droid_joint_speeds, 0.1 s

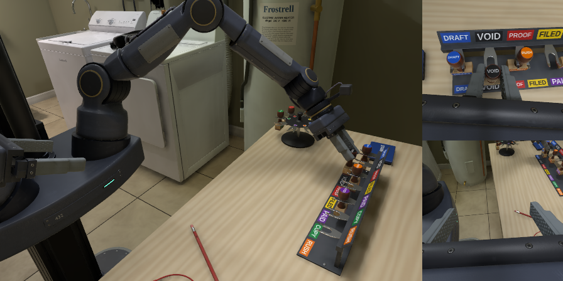R joints 11 -2 0 137 54 59 48, 293 -78 267, 12 88 -45, 99 -11 5, 110. L joints 17 51 -22 69 66 32 85, 680 439 94, 70 -15 -70, -21 -98 0, 22. Torso joints 522. Camera 745 -271 512, -50 71 -49, 83 55 -6

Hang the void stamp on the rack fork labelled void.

[0.00, 0.00, 0.00, 0.00, 0.00, 0.00, 0.00, 0.00, -0.05, 0.15, -0.07, -0.25, -0.08, 0.06, 0.22, 1.00, 0.000]
